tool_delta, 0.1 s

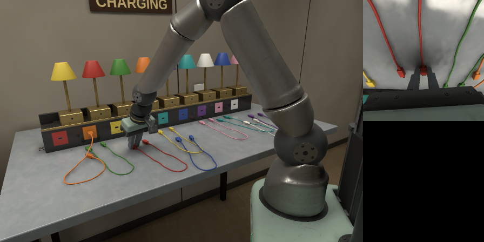R -186 358 813, -29 91 31, -73 0 -69, 17. Base. Camera 377, -1 32 95, 100 3 0

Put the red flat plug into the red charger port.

R494502490500500500483 B500500500
